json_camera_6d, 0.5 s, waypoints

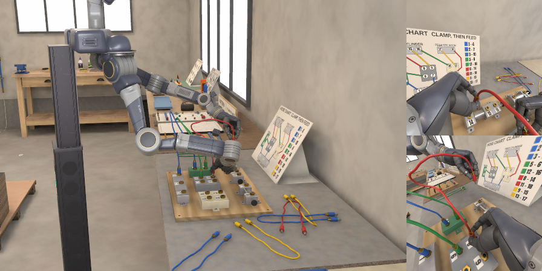R 44 136 1840, -60 52 61, 64 -15 75, 3, tips 12 34 124, 16 59 126, 7 45 63, -11 44 55, -22 42 51. L 133 5 1973, 3 84 -54, -100 1 -4, 2, tips 13 -35 125, 16 -59 126, 6 -46 62, -11 -43 55, -22 -42 50. Base. Camera 1524, -1 -97 -25
{"right": {"position": [0.044, 0.136, 1.840], "rotation": [-0.484, -0.841, 0.243, 0.641, -0.150, 0.753], "gripper": 0.003, "thumb": [0.012, 0.034, 0.124], "index": [0.016, 0.059, 0.126], "middle": [0.007, 0.045, 0.063], "ring": [-0.011, 0.044, 0.055], "little": [-0.022, 0.042, 0.051]}, "left": {"position": [0.133, 0.005, 1.973], "rotation": [0.026, -0.542, -0.840, -0.999, 0.012, -0.039], "gripper": 0.002, "thumb": [0.013, -0.035, 0.125], "index": [0.016, -0.059, 0.126], "middle": [0.006, -0.046, 0.062], "ring": [-0.011, -0.043, 0.055], "little": [-0.022, -0.042, 0.050]}, "base": [0.000, 0.000, 0.000]}

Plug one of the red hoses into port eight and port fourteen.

{"right": {"position": [0.043, 0.143, 1.841], "rotation": [-0.484, -0.840, 0.245, 0.641, -0.150, 0.753], "gripper": 0.000, "thumb": [0.014, 0.051, 0.118], "index": [0.018, 0.043, 0.120], "middle": [0.006, 0.045, 0.063], "ring": [-0.010, 0.043, 0.056], "little": [-0.022, 0.042, 0.051]}, "left": {"position": [0.133, 0.004, 1.973], "rotation": [0.026, -0.542, -0.840, -0.999, 0.012, -0.039], "gripper": 0.000, "thumb": [0.015, -0.052, 0.119], "index": [0.019, -0.042, 0.120], "middle": [0.006, -0.046, 0.062], "ring": [-0.011, -0.044, 0.055], "little": [-0.022, -0.042, 0.051]}, "base": [0.000, 0.000, 0.000]}
